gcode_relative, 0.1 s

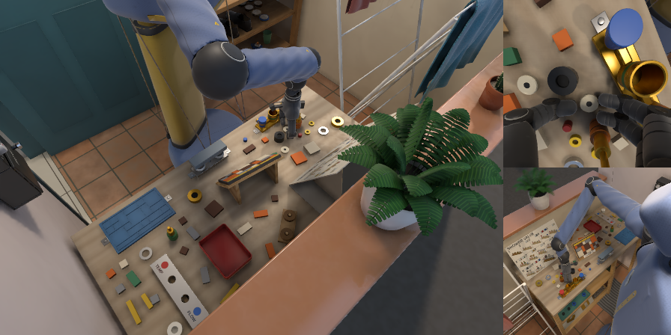R 560 -268 15, -1 0 -100, -46 89 0, 31, tips 0 -27 159, 15 26 160, -15 26 160. Base. Camera 721 -1112 1009, -19 51 -84, 93 36 1

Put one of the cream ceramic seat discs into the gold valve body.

G91 G1 X0.0 Y0.3 Z-2.9 A0.0 B0.0 C0.0 S13.9
M100 (thumb) 0.0 -4.5 0.1
M100 (index) 0.0 4.1 -0.4
M100 (middle) 0.0 4.1 -0.4
